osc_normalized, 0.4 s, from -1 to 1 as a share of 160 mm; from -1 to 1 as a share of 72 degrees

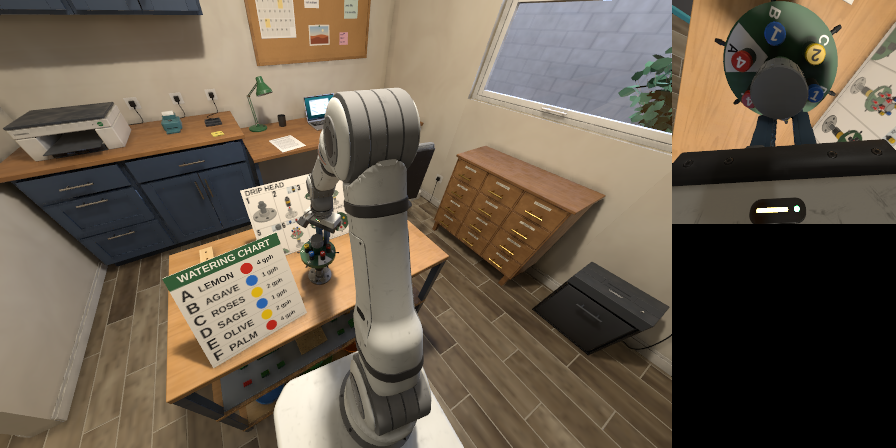R 520 -35 170, 1 0 -100, 78 62 0, 16. Base. Camera 1 120 742, 68 -27 -68, -36 -93 0

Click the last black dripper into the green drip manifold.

[0.000, 0.000, 0.000, 0.000, 0.000, 0.000, 0.44, 0.000, 0.000, 0.000]
